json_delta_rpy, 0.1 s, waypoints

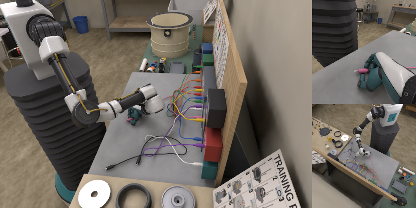R 225 -319 787, -51 14 -85, 26 97 0, 12, tips 18 28 106, 18 65 108, 6 44 74, -10 40 66, -21 39 60. Base. Camera -103 -1092 1583, 42 64 -64, 82 -58 -5

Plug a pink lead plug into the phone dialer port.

{"arm": {"position": {"x": -0.2, "y": 0.5, "z": -2.6}, "rotation": {"roll": 0.3, "pitch": 0.0, "yaw": -0.2}, "grip": 0.07, "thumb": {"thumb_x": -1.0, "thumb_y": 2.6, "thumb_z": 0.0}, "index": {"index_x": 0.1, "index_y": -6.2, "index_z": 0.0}, "middle": {"middle_x": -0.8, "middle_y": 0.0, "middle_z": 0.2}, "ring": {"ring_x": -0.3, "ring_y": 0.0, "ring_z": 0.6}, "little": {"little_x": -0.1, "little_y": 0.1, "little_z": -0.8}}, "base": {"forward": -0.1, "left": -0.2, "turn_left": 0.0}}
